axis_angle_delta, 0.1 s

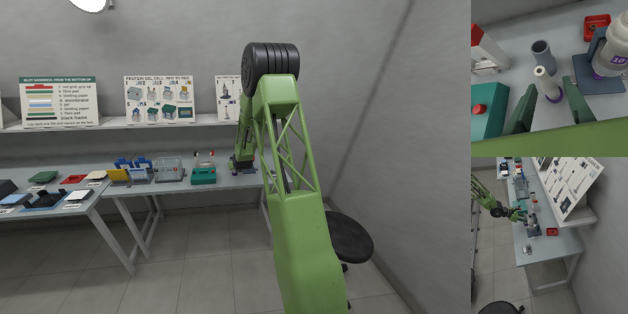R 879 102 861, 76 9 -64, 13 -99 0, 46. Base. Camera 30 185 1447, 85 -9 -52, -11 -99 0

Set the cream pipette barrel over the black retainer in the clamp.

position: 0.7 0.1 -2.1; rotation: 0.08 -0.99 -0.11 0.1
base: 0.0 0.0 0.0
